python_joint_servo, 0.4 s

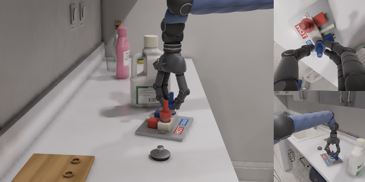R joints 139 43 -132 95 -83 33 163, 761 -409 85, -1 0 -100, 85 -53 -1, 29, tips 0 -27 177, 15 24 178, -15 25 178. Torso joints 494. Base. Camera 506 693 469, 31 -90 -29, -94 -33 0
arm.servo_j([2.423, 0.753, -2.303, 1.662, -1.455, 0.577, 2.839])
arm.gripper.move(0.029)
arm.move_thumb(0.000, -0.027, 0.177)
arm.move_index(0.015, 0.024, 0.178)
arm.move_middle(-0.015, 0.025, 0.178)
torso.move(0.494)
base.move(0.000, 0.000, 0.000)

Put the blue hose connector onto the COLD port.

arm.servo_j([2.446, 0.746, -2.342, 1.674, -1.419, 0.588, 2.520])
arm.gripper.move(0.041)
arm.move_thumb(0.000, -0.033, 0.176)
arm.move_index(0.015, 0.031, 0.178)
arm.move_middle(-0.015, 0.031, 0.178)
